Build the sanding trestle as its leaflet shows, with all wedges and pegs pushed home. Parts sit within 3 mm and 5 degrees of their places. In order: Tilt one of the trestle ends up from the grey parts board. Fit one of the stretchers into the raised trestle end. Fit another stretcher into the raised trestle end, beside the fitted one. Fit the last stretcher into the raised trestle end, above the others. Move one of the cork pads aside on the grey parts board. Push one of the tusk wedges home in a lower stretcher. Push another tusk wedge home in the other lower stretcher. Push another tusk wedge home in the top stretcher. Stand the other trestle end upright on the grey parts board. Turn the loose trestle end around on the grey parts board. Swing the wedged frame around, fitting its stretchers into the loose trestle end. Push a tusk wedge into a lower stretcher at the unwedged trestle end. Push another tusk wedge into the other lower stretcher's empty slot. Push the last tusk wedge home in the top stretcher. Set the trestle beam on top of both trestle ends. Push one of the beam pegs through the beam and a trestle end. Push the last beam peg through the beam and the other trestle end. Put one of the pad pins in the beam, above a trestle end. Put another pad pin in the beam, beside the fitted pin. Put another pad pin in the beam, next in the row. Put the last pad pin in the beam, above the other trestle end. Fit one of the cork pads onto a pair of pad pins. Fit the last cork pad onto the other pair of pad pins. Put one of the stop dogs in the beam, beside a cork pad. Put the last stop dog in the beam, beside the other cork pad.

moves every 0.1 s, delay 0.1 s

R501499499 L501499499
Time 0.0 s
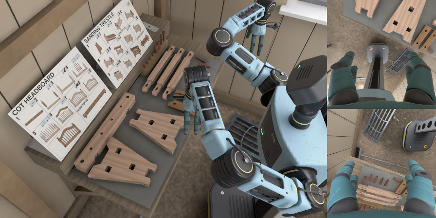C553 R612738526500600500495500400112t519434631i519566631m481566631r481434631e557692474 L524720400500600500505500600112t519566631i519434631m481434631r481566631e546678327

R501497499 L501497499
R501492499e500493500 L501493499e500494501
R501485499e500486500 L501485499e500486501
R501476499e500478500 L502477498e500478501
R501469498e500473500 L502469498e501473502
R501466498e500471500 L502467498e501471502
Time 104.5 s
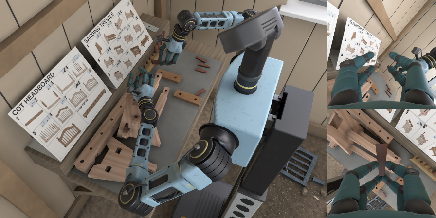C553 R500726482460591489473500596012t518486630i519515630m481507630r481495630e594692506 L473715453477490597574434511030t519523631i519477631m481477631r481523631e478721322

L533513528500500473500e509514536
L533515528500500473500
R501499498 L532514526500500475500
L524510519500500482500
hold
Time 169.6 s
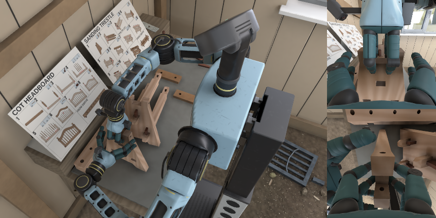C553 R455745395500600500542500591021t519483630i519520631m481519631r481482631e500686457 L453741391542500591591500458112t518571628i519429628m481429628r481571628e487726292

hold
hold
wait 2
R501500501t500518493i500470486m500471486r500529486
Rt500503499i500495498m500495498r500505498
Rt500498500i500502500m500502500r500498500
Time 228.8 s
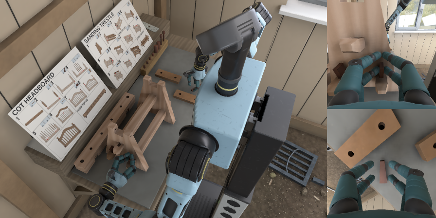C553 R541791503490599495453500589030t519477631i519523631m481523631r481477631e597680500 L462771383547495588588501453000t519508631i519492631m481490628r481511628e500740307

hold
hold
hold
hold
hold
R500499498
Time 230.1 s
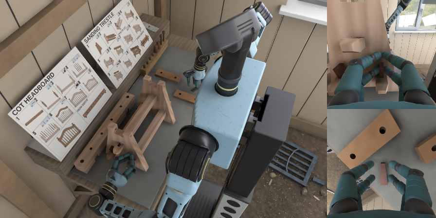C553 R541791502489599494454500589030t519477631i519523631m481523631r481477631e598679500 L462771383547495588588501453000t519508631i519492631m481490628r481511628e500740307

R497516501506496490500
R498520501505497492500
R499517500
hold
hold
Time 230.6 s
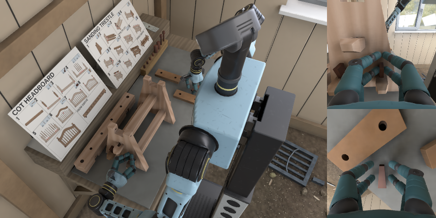C553 R540797503500600500450500587030t519477631i519523631m481523631r481477631e590684503 L462771383547495588588501453000t519508631i519492631m481490628r481511628e500740307

hold
hold
Rt500505500i500495500m500495500r500505500
hold
R501501499t500505500i500495500m500494500r500505500
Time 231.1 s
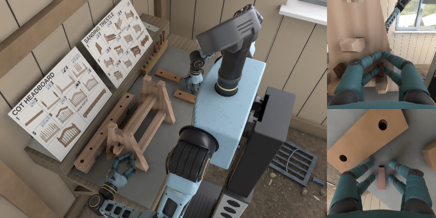C553 R540797503500600500450500586026t519479631i519521631m481522631r481479631e590684503 L462771382547495588588501453000t519508631i519492631m481490628r481511628e500740307

Rt500505500i500495500m500494500r500505500
Rt500505500i500495500m500494500r500505500
Rt500505500i500495500m500494500r500505500
Rt500505500i500495500m500494500r500505500
Rt500505500i500495500m500494500r500505500
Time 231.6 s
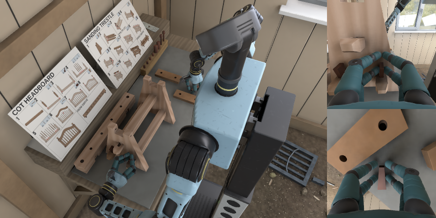C553 R540797503500600501450500586013t519486631i519514631m481517632r481485631e590684503 L462771382547495588588501453000t519508631i519492631m481490628r481511628e500740307

Rt500505500i500495500m500498499r500501500
Rt500505500i500495500r500500499
Rt500505500i500495500
Rt500503500i500497500r500501500
Rt500502499i500496498m500493498r500507498
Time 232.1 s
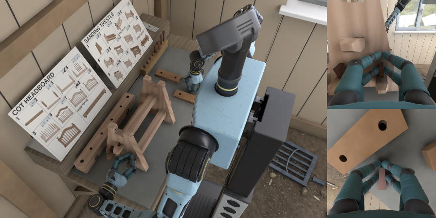C553 R540797503500600501450500586000t519493631i519508631m481517631r481486631e590684503 L462771382547495588588501453000t519508631i519492631m481490628r481511628e500740307

Rt500505497i500491495m500488496r500512496
Rt500507496i500488494m500485495r500515494
hold
Rm500486495
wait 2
R498479497500501500500 Lm500508496r500492496
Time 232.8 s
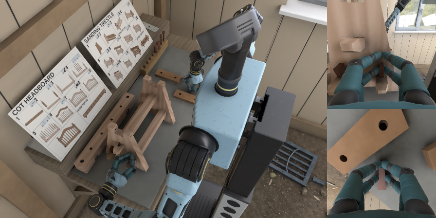C553 R540797503500600500450500586000t519495630i519506630m481515631r481487631e590684503 L462771382547495588588501453000t519508631i519492631m481490628r481511628e500740307

R493457494500503499500 Lm500501500r500501500
R481441487500506497500 Lt500502500i500498500m500498500r500502500
R470438480500510495500 L500498495t500505500i500495500m500496500r500504500
R461440475499512493500 L493494479501500502500t500513500i500486500m500488501r500511501
R456442473499514492500 L487487464502499504500t500513500i500487500m500486502r500514502
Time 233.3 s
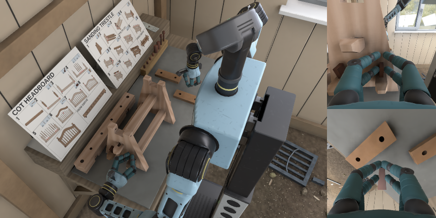C553 R534781499503600500456501590000t519495630i519506630m481515631r481487631e594681501 L462770382547495588588501453007t519512631i519489631m481487628r481514629e500740307

R454443471499515491500 L494469463505497511500m500491502r500508502
R454443470500515491500 L507450472507496516500m500498502r500501502
R455442470500515491500 L519435483509496521500m500501501r500499501
R455442470500515491500e446502511 L525428489510495523500
R455442471499515491500e443497509 L527426493511495524500
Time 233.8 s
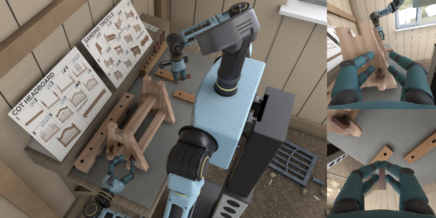C553 R515757487515599498477506597000t519495630i519506630m481515631r481487631e578683506 L463752371543498590588523458030t519523631i519477631m481477631r481523631e509735294

R454443471499515491500 L527426494512495524500
R454443471500515492500 L526429497512496524500
R454443469500515493500 L524432502512496524500m500499500
R455445466501516495500 L520439511512497525500
R456447462501517497500 L515446521512497525500
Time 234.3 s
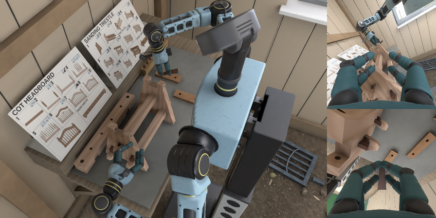C553 R499738478524597494496507600000t519495630i519506630m481515631r481487631e560681507 L471728370538499592579552468030t519523631i519477631m481477631r481523631e519732289

R456450457502519500500 L508455533512498525500
R457453454503520503500 L502463544512498525500
R458458450505521506500 L497472555511499525500
R460461446506521508500e455478478 L494478563511499525500
R462463444507521510500 L494484569511500525500
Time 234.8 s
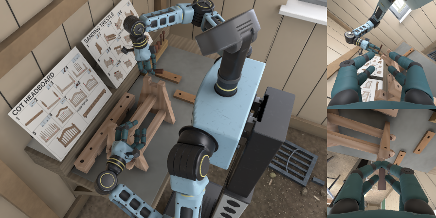C553 R481719461521598492521503598000t519495630i519506630m481515631r481487631e539676502 L473713386537499593557579478030t519523631i519477631m481477631r481523631e516737295

R464465445507521511500 L497488571511500525500
R474475459505516509500 L505493570510501526500
L514496568510501526500
R496494490 L523499566509502526500
L528502563509503524500
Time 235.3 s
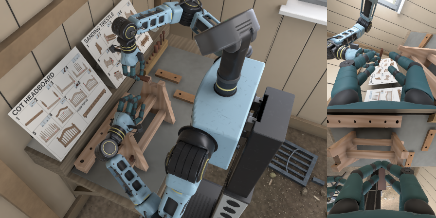C553 R470709444509600497542499591000t519495630i519506630m481515631r481487631e525668493 L473709412540498592527596490030t519523631i519477631m481477631r481523631e502742311

L523502546506503518500
L515501526504501511500
hold
hold
L502500500500500501500
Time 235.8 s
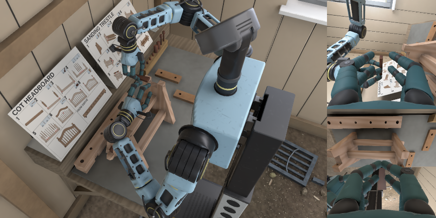C553 R470709445508600496542500591000t519495630i519506630m481515631r481487631e524668493 L479710426542500591508600496030t519523631i519477631m481477631r481523631e498744322

hold
hold
hold
hold
L506499508
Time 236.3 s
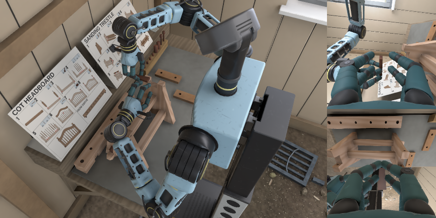C553 R470709444508600496542500591000t519495630i519506630m481515631r481487631e524668493 L480710426542500591508600496030t519523631i519477631m481477631r481523631e498744322

L511498516
L514498524
L514499525
L510500518
L506500510
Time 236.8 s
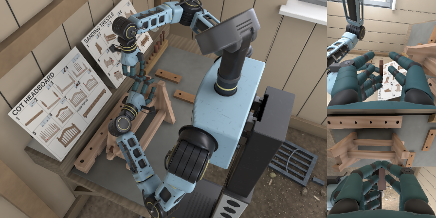C553 R470709444508600496542500591000t519495630i519506630m481515631r481487631e524668493 L483710434542500591508600496030t519523631i519477631m481477631r481523631e498744326

hold
hold
L501499499
hold
hold
hold
